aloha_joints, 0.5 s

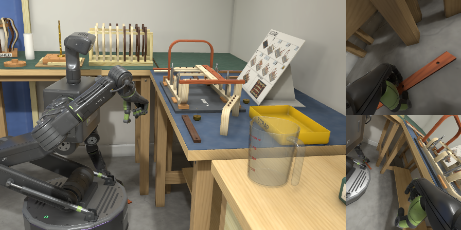R joints 111 75 -73 108 127 -90 -26, 350 -280 788, 0 0 -100, 34 94 0, 24, tips 17 19 106, 16 74 107, 6 43 74, -10 41 66, -21 39 59. L joints -13 11 31 24 -3 12 31, 86 456 -3, -3 -4 -100, -62 -78 5, 18, tips 17 -24 106, 17 -70 107, 6 -44 74, -10 -40 66, -22 -39 59. Torso joints 18. Base. Camera 613 -1554 1264, -8 94 -33, 99 10 4
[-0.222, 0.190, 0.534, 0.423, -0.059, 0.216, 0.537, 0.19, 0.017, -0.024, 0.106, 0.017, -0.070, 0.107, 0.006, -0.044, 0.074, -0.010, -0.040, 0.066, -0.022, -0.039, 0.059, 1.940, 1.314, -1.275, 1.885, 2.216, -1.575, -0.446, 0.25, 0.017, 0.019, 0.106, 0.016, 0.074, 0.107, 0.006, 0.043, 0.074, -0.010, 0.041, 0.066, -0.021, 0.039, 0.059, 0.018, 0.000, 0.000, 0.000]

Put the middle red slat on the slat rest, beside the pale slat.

[-0.221, 0.189, 0.532, 0.420, -0.059, 0.212, 0.538, 0.00, 0.018, -0.035, 0.103, 0.019, -0.056, 0.103, 0.006, -0.044, 0.071, -0.010, -0.040, 0.063, -0.021, -0.039, 0.057, 1.940, 1.313, -1.275, 1.885, 2.216, -1.575, -0.445, 0.25, 0.016, 0.019, 0.106, 0.016, 0.074, 0.107, 0.006, 0.044, 0.073, -0.010, 0.041, 0.066, -0.021, 0.039, 0.060, 0.018, 0.000, 0.000, 0.000]
